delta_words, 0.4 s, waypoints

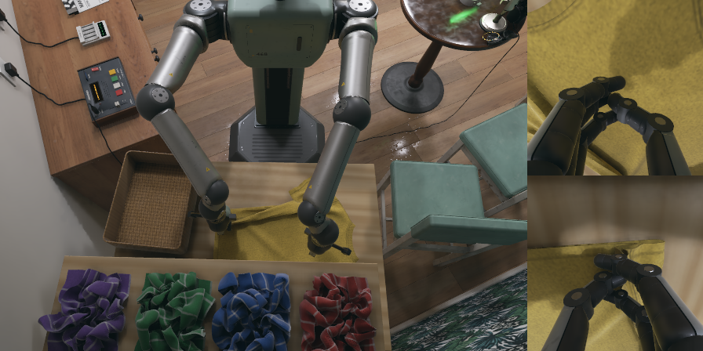R -173 1226 315, 0 100 3, 2 -3 100, 0, tips 0 6 140, 23 -13 140, 0 16 152, -23 -14 140. L 148 1215 242, 3 100 4, -52 5 -85, 0, tips 0 0 142, 23 2 144, 0 -11 149, -23 2 144. Base. Camera 2008, -2 93 38, 100 3 0

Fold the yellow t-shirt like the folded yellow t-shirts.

R left 1 down 8 near 6 tipaway 0t500516488i500501500m500467485r500500500 L left 2 down 16 near 12 tipnear 1 cw 4t500495498i500499500m500513495r500500499 B500500500
